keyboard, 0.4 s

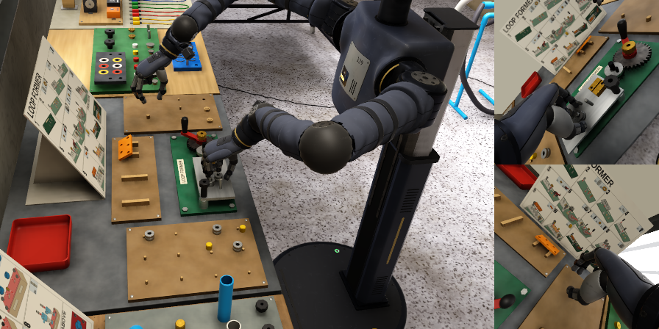R -221 778 1329, 0 100 0, -93 0 -37, 32, tips 15 24 124, 24 70 125, 7 71 125, -10 40 66, -21 39 60. L -11 837 1057, 0 100 0, 99 0 -11, 18, tips 16 -25 124, 15 -72 125, 7 -43 70, -10 -41 62, -22 -40 56. Base. Camera 890, 5 60 80, 100 -8 0

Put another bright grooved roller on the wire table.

L> r12 s1 x1 index 0 3 0 middle 0 -1 1 ring 0 0 3 little 0 0 1
